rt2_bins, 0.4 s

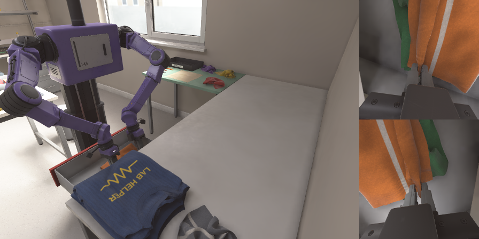R 378 -154 700, 28 1 -96, 96 3 28, 13. L 364 27 700, 28 1 -96, -96 -3 -28, 9. Base. Camera 1077 -551 1416, -52 69 -50, 80 61 0

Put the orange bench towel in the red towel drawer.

0 133 128 128 129 118 128 190 134 128 127 128 119 128 189 128 128 128
